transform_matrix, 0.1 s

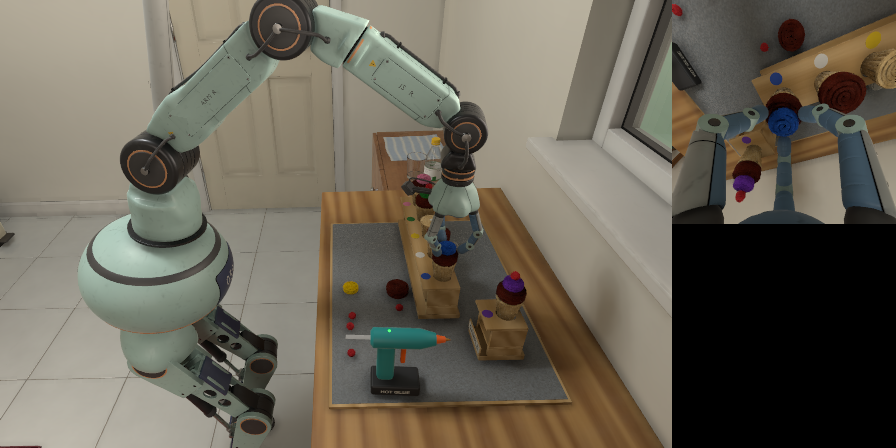R 543 -108 934, -1 0 -100, 80 60 -1, 41, tips 0 -29 147, 23 14 146, -25 15 147. Base. Camera 305 -843 1487, 1 83 -56, 100 -3 -3
matrix: -0.605 0.797 -0.009 0.543 0.797 0.605 0.002 -0.108 0.008 -0.006 -1.000 0.934; gripper: 0.041; thumb: 0.000 -0.029 0.147; index: 0.023 0.014 0.146; middle: -0.025 0.015 0.147
base: 0.000 0.000 0.000

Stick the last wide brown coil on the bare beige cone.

matrix: -0.605 0.797 -0.009 0.543 0.797 0.605 0.002 -0.108 0.007 -0.006 -1.000 0.934; gripper: 0.047; thumb: 0.000 -0.032 0.147; index: 0.028 0.016 0.146; middle: -0.027 0.016 0.147
